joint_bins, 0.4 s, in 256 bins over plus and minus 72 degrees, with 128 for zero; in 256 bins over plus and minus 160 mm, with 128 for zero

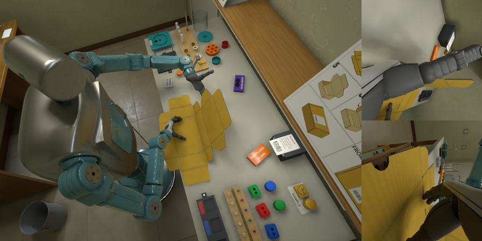R joints 26 24 -71 109 -4 -44 -16, 391 25 13, 68 -1 -73, 5 100 4, 96, tips 14 -13 122, 22 106 124, 4 106 125. L joints 48 31 -48 56 135 -69 56, 539 116 178, -16 -90 41, -37 43 82, 96, tips 116 -11 66, 23 -120 117, 4 -125 121. Torso joints 341. Base. Camera 388 -440 993, 1 47 -88, 96 -26 -13

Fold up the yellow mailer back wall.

128 128 128 128 128 128 128 239 128 129 128 127 123 129 128 128 128 137 118 121 109 118 103 85 253 128 128 128 128 128 128 128 128 128 128 128 128 128
